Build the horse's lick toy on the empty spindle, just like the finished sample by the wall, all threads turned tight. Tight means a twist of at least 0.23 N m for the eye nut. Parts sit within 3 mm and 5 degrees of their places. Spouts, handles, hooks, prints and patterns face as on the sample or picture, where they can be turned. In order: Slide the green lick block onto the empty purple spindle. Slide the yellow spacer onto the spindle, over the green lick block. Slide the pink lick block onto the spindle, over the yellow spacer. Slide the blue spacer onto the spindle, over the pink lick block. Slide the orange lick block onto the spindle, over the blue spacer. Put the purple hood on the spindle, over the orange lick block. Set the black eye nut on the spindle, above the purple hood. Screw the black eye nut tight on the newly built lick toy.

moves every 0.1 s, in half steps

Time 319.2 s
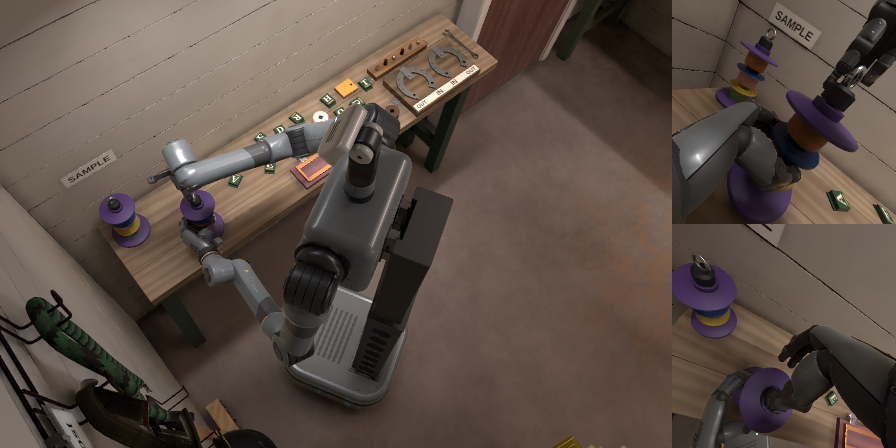C564 R401869462516594470456534583049t516513624i526578625m506578625r487540566e487839487 L407902454513533593599500486048t517486623i526422625m506421625r484412621e483861346

R516502528 Lr499505500
R525502520 Lr499505500
R530502505 Lr499505500
R532502493 L500512500r499505500
R525502481t495498499 Li498526494r499505500
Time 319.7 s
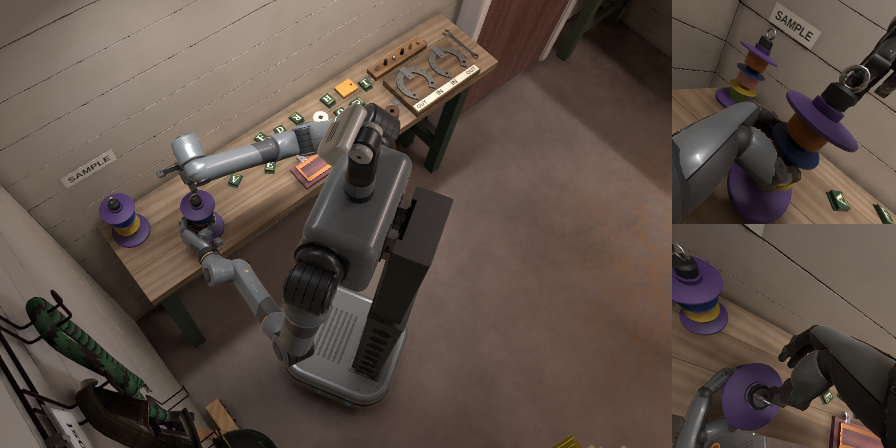C564 R407869467516594470456534583043t519519624i526578625m506578625r487540566e493842490 L407902454513533593599500486048t517486623i526422625m506421625r484412621e483861346

R514502470 Li498526494r499505500
R498502464t496494500 L499512498i498526494r499505500
R484502466t498493500 Li498526494r499505500
R471500477t500494501 Lr499505500
R465500489t502495500 Lr499505500
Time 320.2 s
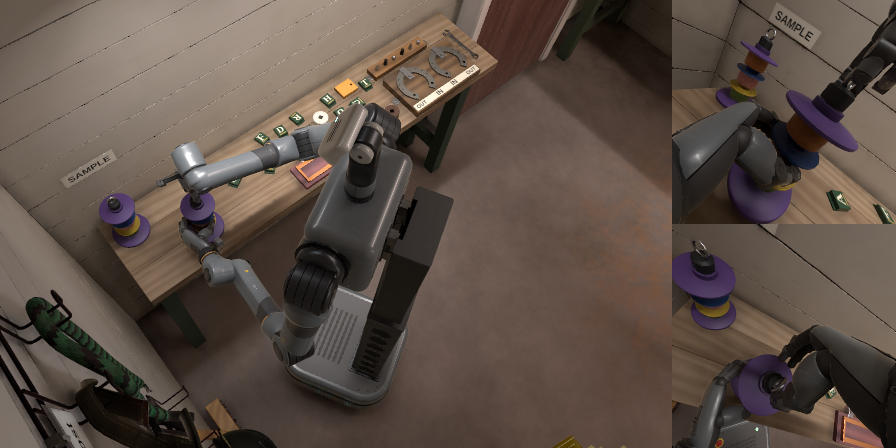C564 R407870460516594470456534583047t513515623i526578625m506578625r487540566e490842487 L407902454513533593599500486048t517486623i526422625m506421625r484412621e483861346

R466502507t504499500 L499512498r499505500
R472502520t504502500 Lr499505500
R485502532t503504500e496490517 Lr499505500
R499500535t501504500 Lr499505500
R514500529t500503500 Lr499505500
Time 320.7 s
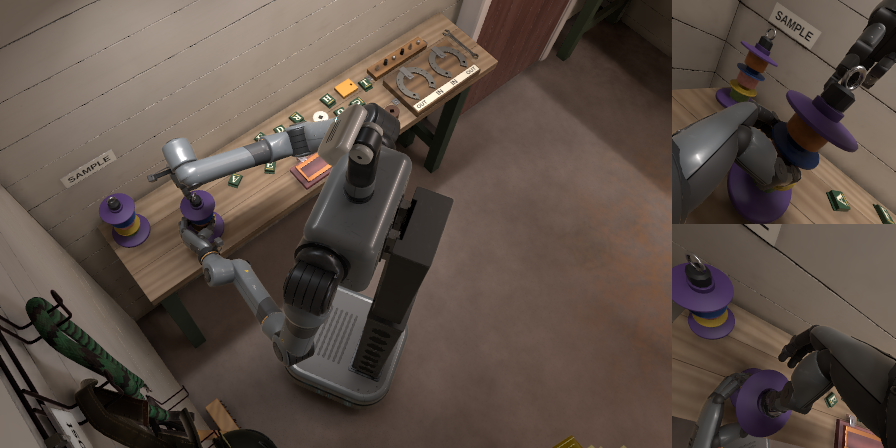C564 R401870465516594470456534583049t517513623i526578625m506578625r487540566e487839488 L407902454513533593599500486048t517486623i526422625m506421625r484412621e483861346

R524502522 L500512500r499505500
R531502507 Lr499505500
R533502495t497500500 L499512498i498526494r499505500
R525502483 Li498526494r499505500
R516504470t496496501 Li498526494r499505500
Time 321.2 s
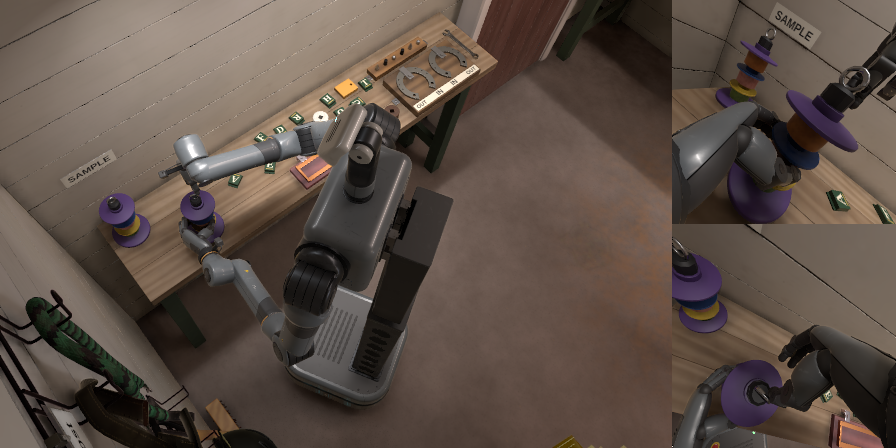C564 R408870467516594470456534583043t518519623i526578625m506578625r487540566e493843491 L407902454513533593599500486048t517486623i526422625m506421625r484412621e483861346

R500502463 Li498526494r499505500
R485500465t499494501 Li498526494r499505500
R470500475t501495500 L499512498i498526493r499505500
R464502487t502497500 Li498526493r499505500
R466502506t504500500 Li498526493r499505500
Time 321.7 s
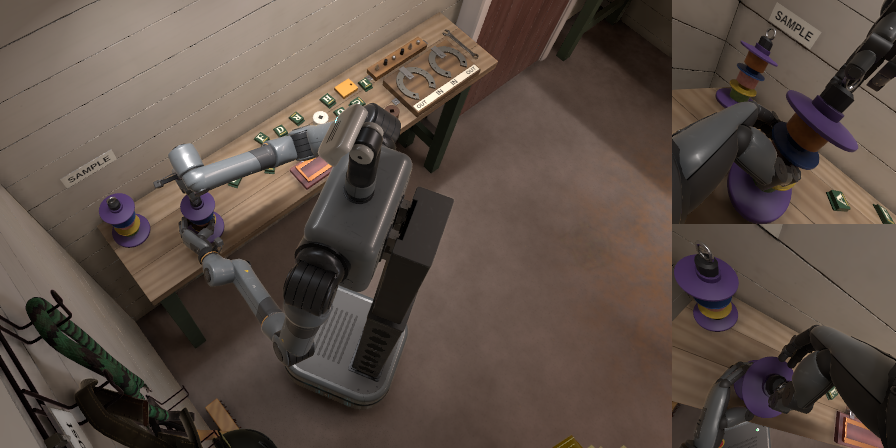C564 R405870459516594470456534583051t514511624i526578625m506578625r487540566e489841486 L407902454513533593599500486048t517486623i526422625m506421625r484412621e483861346

R472502520t503503500 Li498526494r499505500
R484500530t502503500 Li499526494r499505500
R499500533t501503500 Li499526494r499505500
R512502530t500502500 Li499526494r498505500
R523502523e523508523 Li499526494r498505500
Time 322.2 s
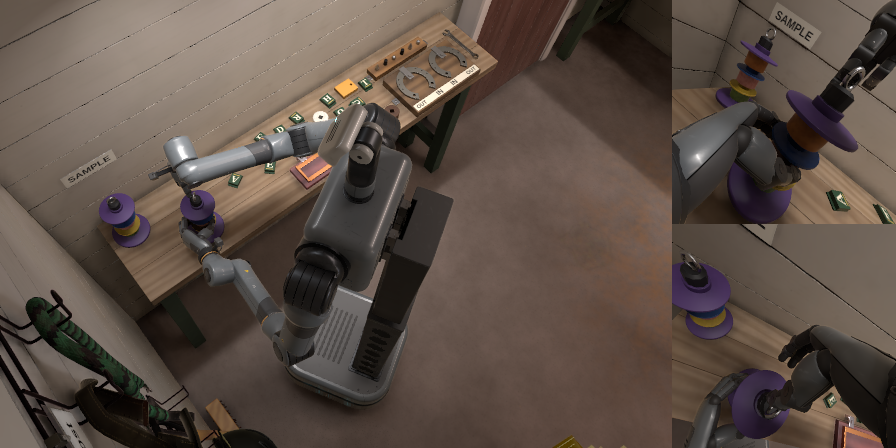C564 R402870466516594470456534583048t517515624i526578625m506578625r487540566e489840489 L407902454513533593599500486048t517486623i526422625m506421625r484412621e483861346

R530500509 Li499526494r498505500
R532502498 Li499526494r498505500
R520502496t496499500 L499512498i499526494r498505500
Rt497497500 Li499526494r498505500
Rt497496500 Li499526494r498505500
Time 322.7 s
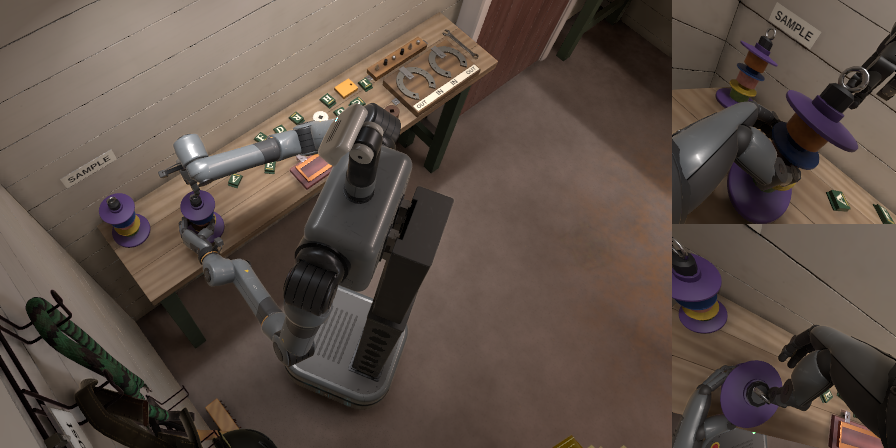C564 R408870467516594470456534583043t518519624i526578625m506578625r487540566e493842491 L407902454513533593599500486048t517486623i526422625m506421625r484412621e483861346

Rt497495500 Li499526494r498505500
R500502496t497494500 Li499526494r498505500
R507502486 Li499526494r498505500
R512500476t498493500 Li499526494r498505500
R501500467 L499512498i499526494r498505500
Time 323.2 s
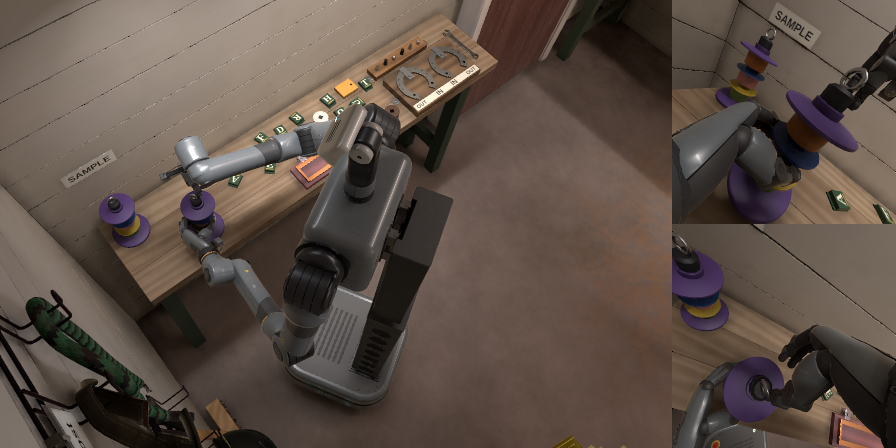C564 R409870465516594470456534583045t515518623i526578625m506578625r487540566e493843490 L407902454513533593599500486048t517486623i526422625m506421625r484412621e483861346

R486500467t501494500 Li499526494r498505500
R473502477 L499512498i499526493r498505500
R467502488t503499500 Li499526493r498505500
R467502505t502502500 Li499526493r498505500
R473500518t502504500 Li499526494r498505500
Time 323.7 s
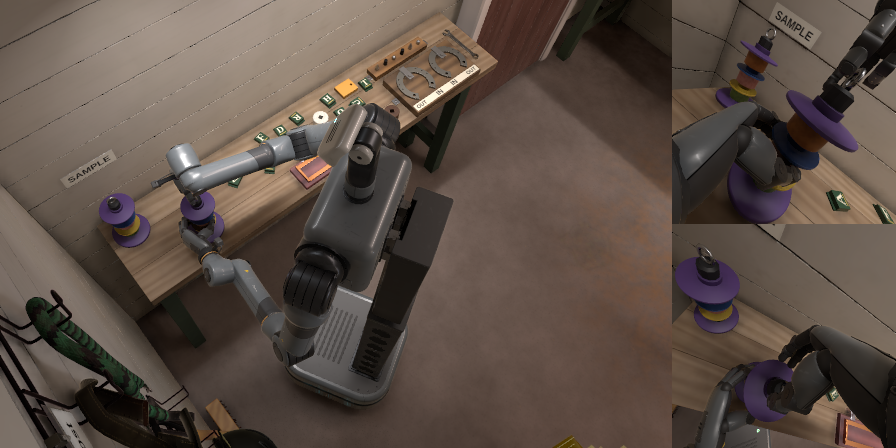C564 R403870460516594470456534583051t516511623i526578625m506578625r487540566e488841486 L407902454513533593599500486048t517486623i526422625m506421625r484412621e483861346

R483500527t501504500 Li499526494r498505500
R493500531 Li499526494r498505500
R508502529t500502500 Li499526494r498505500
R521502524 Li499526494r498505500
R530502514 Li499526494r498505500
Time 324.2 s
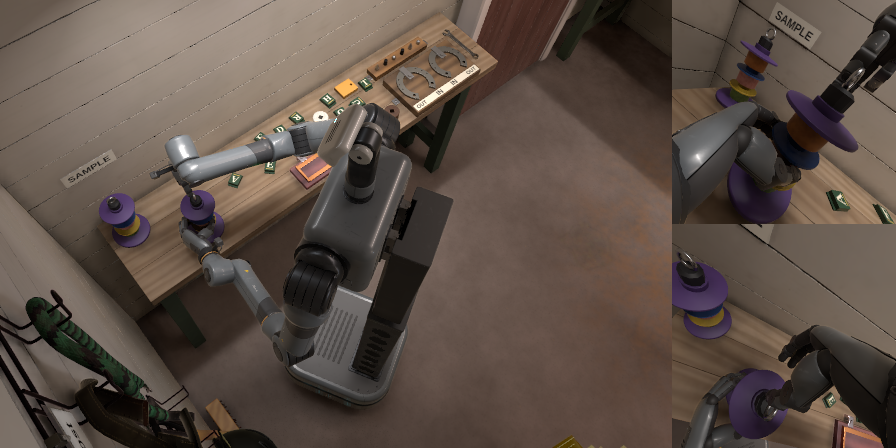C564 R403870466516594470456534583047t519515624i526578625m506578625r487540566e489841489 L407902454513533593599500486048t517486623i526422625m506421625r484412621e483861346

R532502504t497501500 Li499526494r498505500
R531500502505500502500 L499512498i499526494r498505500
R530498499510500504500t496497500e523508514 Li499526494r498505500
R526498485516500508500t497496500 Li499526494r498505500
R519498473522500511500t499497500 Li499526493r498505500
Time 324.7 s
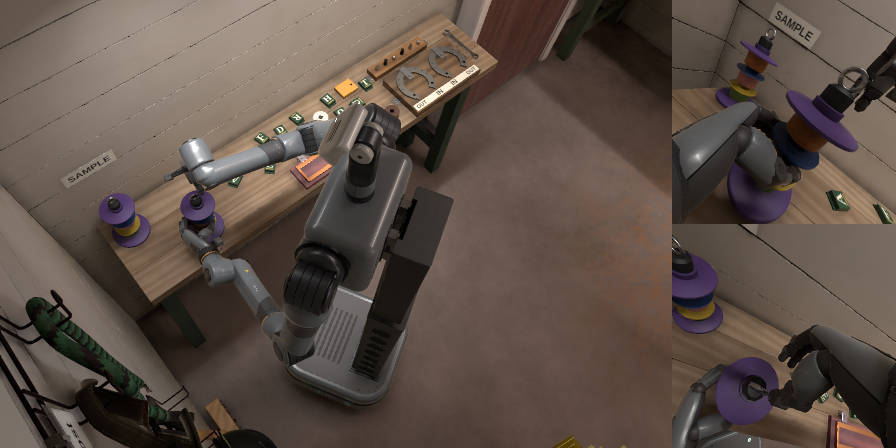C564 R411869466512597477455526585046t516516623i526578625m506578625r487540566e495844492 L407902454513533593599500486048t517486623i526422625m506421625r484412621e483861346

R509502464522500512500t501499500 Li499526493r498505500
R498506460522500512500 L499512498i499526494r498505500
R485512459524500512500 Li499526494r498505500
R479516465522500511500 Li499526494r498505500
R485518478513500505500 Li499526494r498505500
